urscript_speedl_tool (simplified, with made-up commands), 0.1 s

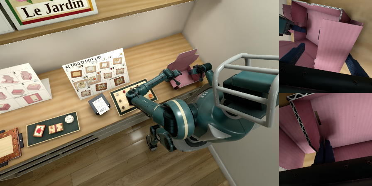R 560 1035 670, -14 93 34, -93 0 -38, 2. L 384 975 578, 53 78 35, -73 62 -29, 104. Base. Camera 1063, 9 91 40, 100 -9 0

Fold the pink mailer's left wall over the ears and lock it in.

right: speedl(in_tool([0.000, 0.000, 0.000, 0.00, 0.00, 0.00]), a=5)
right: rq_move(255)
left: speedl(in_tool([-0.003, -0.024, -0.009, 0.34, -0.11, -0.05]), a=5)
left: rq_move(46)
set_base([0.000, 0.000, 0.00])
